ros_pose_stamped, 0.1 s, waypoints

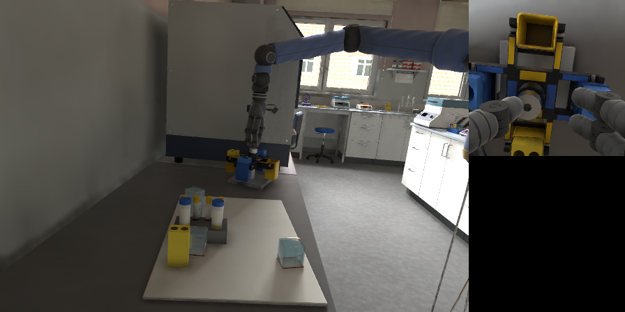R 750 -617 196, 1 1 -100, 42 91 1, 49, tips 0 -36 177, 15 35 178, -15 35 178. Base. Camera 922 786 463, -6 -97 -24, -100 4 7
pose: {position: {x: 0.7500, y: -0.6170, z: 0.1957}, orientation: {x: 0.214, y: 0.977, z: 0.004, w: 0.004}}
gripper: {position: 0.0490}
thumb: {thumb_x: 0.0000, thumb_y: -0.0364, thumb_z: 0.1765}
index: {index_x: 0.0152, index_y: 0.0351, index_z: 0.1783}
middle: {middle_x: -0.0152, middle_y: 0.0351, middle_z: 0.1779}
base: {forward: 0.0000, left: 0.0000, turn_left: 0.000}

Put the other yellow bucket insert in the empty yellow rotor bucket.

pose: {position: {x: 0.7626, y: -0.5838, z: 0.1953}, orientation: {x: 0.206, y: 0.979, z: 0.005, w: 0.003}}
gripper: {position: 0.0493}
thumb: {thumb_x: 0.0000, thumb_y: -0.0366, thumb_z: 0.1765}
index: {index_x: 0.0152, index_y: 0.0353, index_z: 0.1782}
middle: {middle_x: -0.0152, middle_y: 0.0350, middle_z: 0.1779}
base: {forward: 0.0000, left: 0.0001, turn_left: 0.000}
